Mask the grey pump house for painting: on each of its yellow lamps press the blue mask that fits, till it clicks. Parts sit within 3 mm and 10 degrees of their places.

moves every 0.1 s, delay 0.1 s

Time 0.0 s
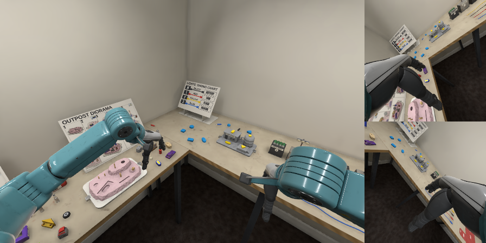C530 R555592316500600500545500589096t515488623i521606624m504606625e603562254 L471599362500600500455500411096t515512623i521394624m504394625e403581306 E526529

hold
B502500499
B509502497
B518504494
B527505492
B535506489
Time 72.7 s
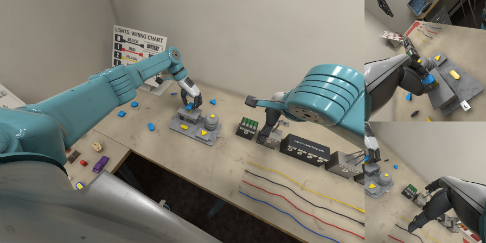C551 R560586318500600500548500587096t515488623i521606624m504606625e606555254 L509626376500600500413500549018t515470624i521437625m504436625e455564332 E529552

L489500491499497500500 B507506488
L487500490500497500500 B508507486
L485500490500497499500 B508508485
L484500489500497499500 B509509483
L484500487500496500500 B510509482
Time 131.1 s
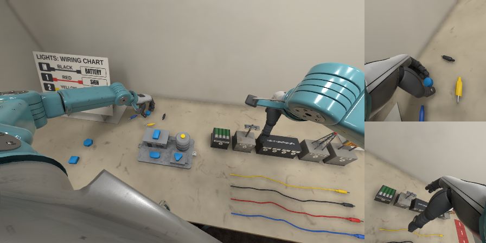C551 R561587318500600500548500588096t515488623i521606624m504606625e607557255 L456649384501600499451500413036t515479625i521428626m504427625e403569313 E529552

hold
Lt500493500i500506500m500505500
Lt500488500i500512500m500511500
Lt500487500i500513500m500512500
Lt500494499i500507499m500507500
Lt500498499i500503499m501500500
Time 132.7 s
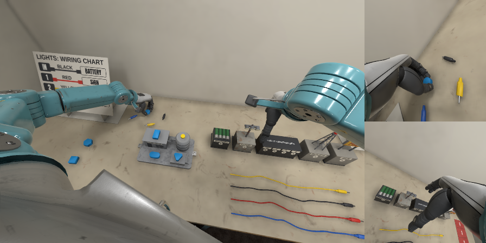C551 R561587318500600500548500588096t515488623i521606624m504606625e607557255 L456647384501600499451500413016t515469624i521438626m503437625e402568313 E529552

L499478500
L501473499
L503470497
L506469493500502500500
L510470489500504500500
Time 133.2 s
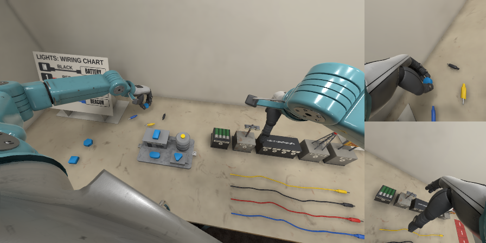C551 R561587318500600500548500588096t515488623i521606624m504606625e607557255 L457634383501600500451500413016t515469624i521438626m503437625e398562312 E529552

L515474484500508500500
L519479480500510500500
L521484477500511500500
L522488475499512500500
L523490474499512500500
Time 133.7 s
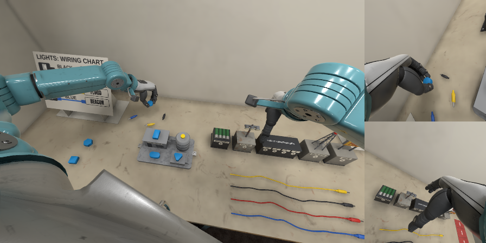C551 R561587318500600500548500588096t515488623i521606624m504606625e607557255 L466622374500600500438501422016t515469624i521438626m503437625e395557311 E529552

L524491474500512500500
L525492474500512500500
L524493473500512500500
L524495473500512500500
L525496474499512500500
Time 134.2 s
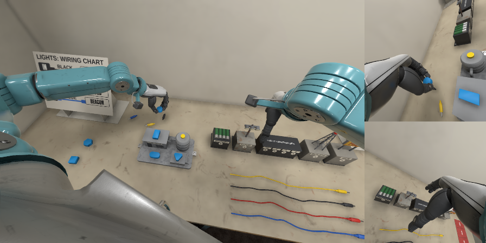C551 R561587318500600500548500588096t515488623i521606624m504606625e607557255 L478618360500600500422500437016t515469624i521438626m503437625e395557312 E529552

L525497474499511500500
L524498474500511500500e509505506
L524499473500512500500
L525500472500512500500
L524502474499512500500
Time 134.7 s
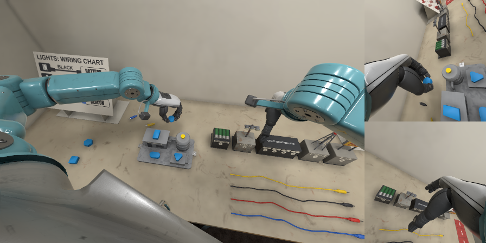C551 R561587318500600500548500588096t515488623i521606624m504606625e607557255 L491617346500600500411500455016t515469624i521438626m503437625e400561315 E529552

L521504478499511500500
L518506482500510500500
L514509486500509500500
L508511491500506500500
L503512496
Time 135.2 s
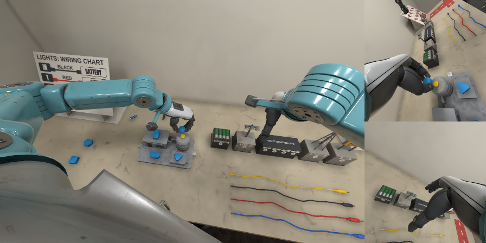C551 R561587318500600500548500588096t515488623i521606624m504606625e607557255 L501620336499600500404499472016t515469624i521438626m503437625e406567317 E529552

L500510499
L500507500
hold
hold
hold
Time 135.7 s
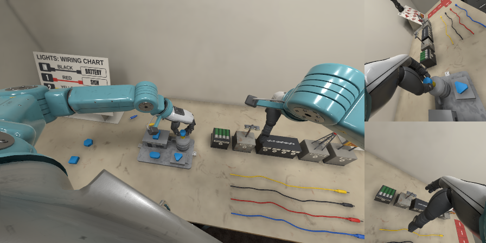C551 R561587318500600500548500588096t515488623i521606624m504606625e607557255 L502624336499600500404499473016t515469624i521438626m503437625e407569317 E529552

L500501500
L500502501
L500504501
L500505500
L500506500
L500506500
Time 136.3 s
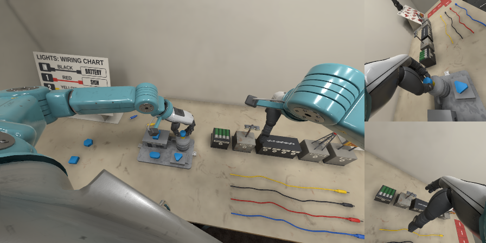C551 R561587318500600500548500588096t515488623i521606624m504606625e607557255 L502626336499600500404499473016t515469624i521438626m503437625e407569317 E529552

L500504500
L500502500
L500501500
L500501500
hold
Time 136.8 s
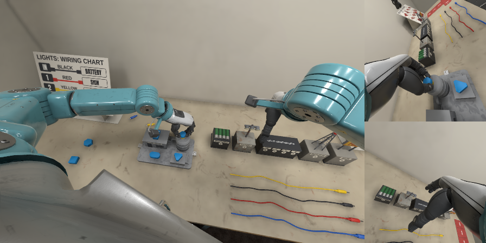C551 R561587318500600500548500588096t515488623i521606624m504606625e607557255 L501627336499600500404499473016t515469624i521438626m503437625e408570317 E529552

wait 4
L500501500
L500502500
L500502500
hold
L500501500
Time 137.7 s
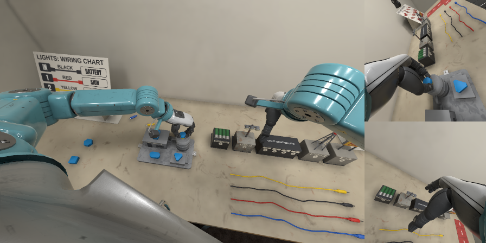C551 R561587318500600500548500588096t515488623i521606624m504606625e607557255 L501628336499600500404499473016t515469624i521438626m503437625e408570316 E529552

L500502500
L500502500
L500502500
hold
L500502500
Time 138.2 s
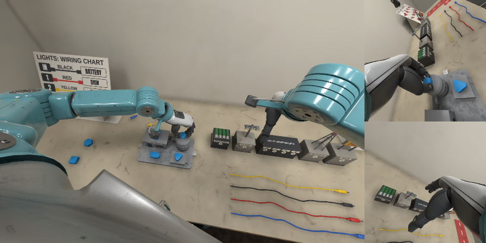C551 R561587318500600500548500588096t515488623i521606624m504606625e607557255 L502629336499600500404499473016t515469624i521438626m503437625e408571316 E529552

hold
hold
L500501500i499511496
hold
L500501500
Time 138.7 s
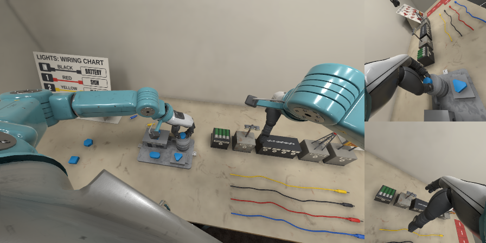C551 R561587318500600500548500588096t515488623i521606624m504606625e607557255 L502629336499600500404499473016t515469624i521438626m503437625e408571316 E529552

L500501500
L500502500
hold
L500502500
hold
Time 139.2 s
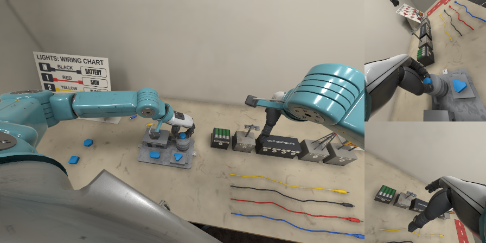C551 R561587318500600500548500588096t515488623i521606624m504606625e607557255 L502630336500600500404500473016t515469624i521439625m503437625e408571316 E529552

L500502500
L499503500
hold
L500500500
hold
hold
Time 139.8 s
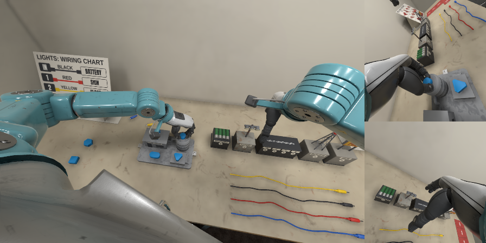C551 R561587318500600500548500588096t515488623i521606624m504606625e607557255 L502630336499600500404499473016t515470624i521439625m503438625e408571316 E529552

L499500500
hold
hold
hold
hold
hold
L500499500
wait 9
Lt501493499i500505499m501502500
L499500500t499500500i500501500m500501500
Lt500501500i500499500m500499500
Lt500501500i500499500m500498500
Lt500502499i500498499m500498499
Lt500503500i500498500m500497500
Lt500506500i500492500m500492500
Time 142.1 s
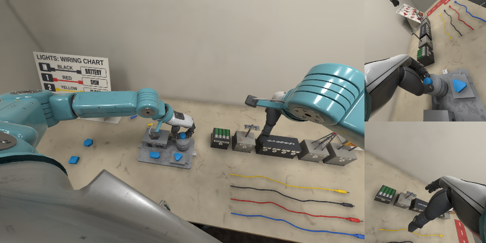C551 R561587318500600500548500588096t515488623i521606624m504606625e607557255 L501630336500600500404500473021t515471625i521436626m504435625e408571316 E529552

Li500492500m500493500
Lm500496500
hold
Li500501500m501501500
Lt501503500i500499500m501498500
L501500500t501505500i500497500m500496500
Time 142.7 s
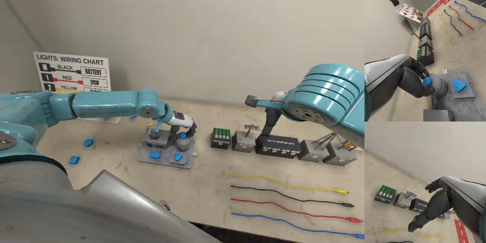C551 R561587318500600500548500588096t515488623i521606624m504606625e607557255 L501630336499600500404499473034t514477624i521428625m504428625e408571316 E529552

L501499500
L500496501m500498500
L500492501t500501500
L500485501
L499478500t500502500i500498500m500498500
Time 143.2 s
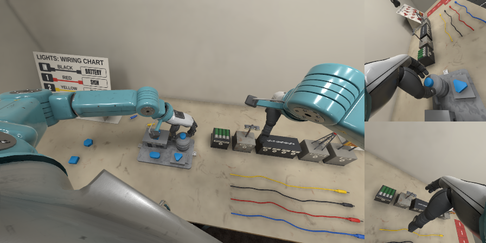C551 R561587318500600500548500588096t515488623i521606624m504606625e607557255 L502628336500600500404500473042t515482624i521425625m504425625e408570316 E529552

L494471499t500504500i500496500m500496500
L488468498t500502500i500498500m500498500
L478470496t500506500i500494500m500494500
L470475495t500502500i500498500m500498500
L465481493t500507500i500493500m500493500
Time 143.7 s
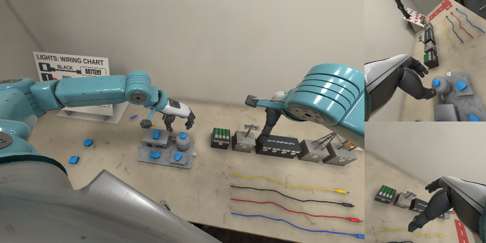C551 R561587318500600500548500588096t515488623i521606624m504606625e607557255 L497614335500600500404500473049t515485624i521421625m504421625e402562316 E529552

L463484492t500502500i500498500m500499500
L462486491t500507500i500493500m500494500
L463487491t500502500i500498500m500498500
L462488491t500507500i500493500m500493500
L461488491t500503500i500498500m500497500
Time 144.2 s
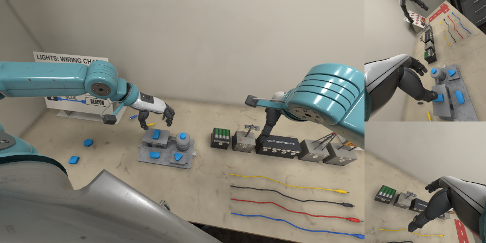C551 R561587318500600500548500588096t515488623i521606624m504606625e607557255 L477605331500600500404500473063t515492625i521414626m504414625e387542304 E529552

L462488492t500508500i500493500m500493500
L464489492t500503500i500498500m500497500
L469491494t500508500i500493500m500493500
L475493496t500503500i500497500m500497500
L483495497t500508500i500492500m500492500
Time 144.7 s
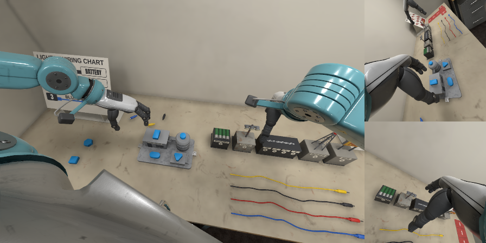C551 R561587318500600500548500588096t515488623i521606624m504606625e607557255 L459599326500600500404500473077t515500625i521407626m504407625e380520287 E529552

L490497498t500510498i500493499m500489500
Li500493499
Li500494499
L500500500
hold
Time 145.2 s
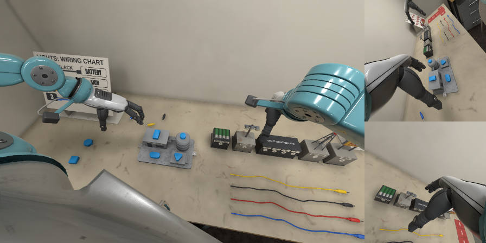C551 R561587318500600500548500588096t515488623i521606624m504606625e607557255 L454598326500600500404500473096t515511623i521395625m504394625e379517283 E529552

hold
hold
hold
hold
hold
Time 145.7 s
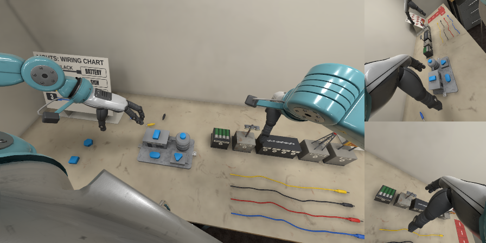C551 R561587318500600500548500588096t515488623i521606624m504606625e607557255 L454598325499600500404499473096t515512623i521396625m504394625e379517282 E529552

hold
hold
hold
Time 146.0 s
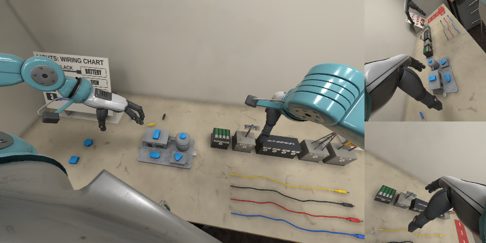C551 R561587318500600500548500588096t515488623i521606624m504606625e607557255 L454598325499600500404499473096t515512623i521396625m504394625e379517282 E529552

hold
hold
hold
hold
hold
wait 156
done
